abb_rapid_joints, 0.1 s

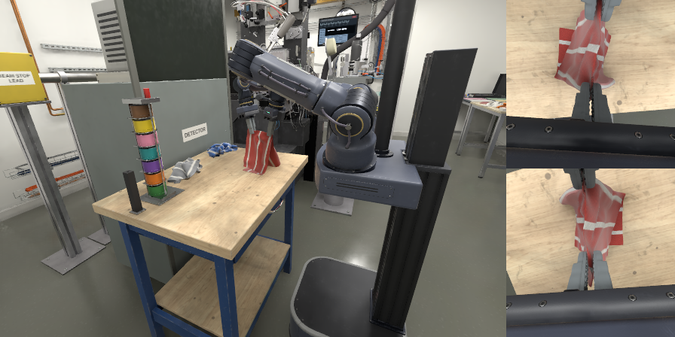R joints 18 72 70 72 -67 100 -120, 518 -86 999, -24 4 -97, 16 99 0, 7. L joints -2 63 58 102 -80 74 84, 420 -70 999, 24 -4 -97, -16 -99 1, 3. Torso joints 589. Base. Camera 20 907 1247, 42 -83 -37, -90 -44 -3
T_ROB_R: MoveAbsJ [18.2,72.0,69.8,72.3,-67.4,99.6,-120.0], vmax, fine, tool0;
T_ROB_R: g_MoveTo 7.1;
T_ROB_L: MoveAbsJ [-2.3,62.7,58.4,102.2,-79.8,74.3,83.8], vmax, fine, tool0;
T_ROB_L: g_MoveTo 2.9;
Set_torso [588.6];
Set_base [0.0,0.0,0.0];

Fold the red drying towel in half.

T_ROB_R: MoveAbsJ [20.3,69.7,70.2,72.4,-65.5,99.5,-115.7], vmax, fine, tool0;
T_ROB_R: g_MoveTo 4.2;
T_ROB_L: MoveAbsJ [-2.4,62.7,59.7,99.1,-78.6,74.4,74.1], vmax, fine, tool0;
T_ROB_L: g_MoveTo 0.8;
